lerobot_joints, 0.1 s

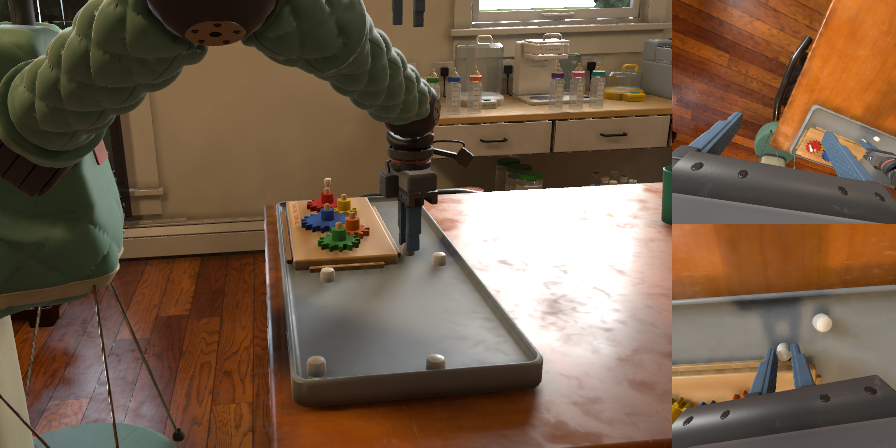R joints -42 123 35 124 104 -67 52, 626 -344 47, 0 0 -100, 1 -100 0, 19. L joints 118 31 -92 88 -67 103 -121, 786 88 367, 0 0 -100, 0 -100 0, 110. Torso joints 443. Camera 253 -1308 420, 24 92 -32, 96 -26 -3
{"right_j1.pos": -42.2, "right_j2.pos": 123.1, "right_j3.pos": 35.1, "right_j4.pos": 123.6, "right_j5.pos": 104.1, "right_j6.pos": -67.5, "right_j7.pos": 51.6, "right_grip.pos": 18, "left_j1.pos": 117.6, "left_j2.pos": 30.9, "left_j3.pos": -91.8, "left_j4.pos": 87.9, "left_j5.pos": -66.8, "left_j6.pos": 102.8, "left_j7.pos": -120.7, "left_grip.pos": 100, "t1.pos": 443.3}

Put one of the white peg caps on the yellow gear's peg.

{"right_j1.pos": -41.7, "right_j2.pos": 123.1, "right_j3.pos": 35.2, "right_j4.pos": 123.7, "right_j5.pos": 104.5, "right_j6.pos": -67.8, "right_j7.pos": 51.5, "right_grip.pos": 0, "left_j1.pos": 117.6, "left_j2.pos": 30.9, "left_j3.pos": -91.8, "left_j4.pos": 87.9, "left_j5.pos": -66.8, "left_j6.pos": 102.8, "left_j7.pos": -120.7, "left_grip.pos": 100, "t1.pos": 443.5}
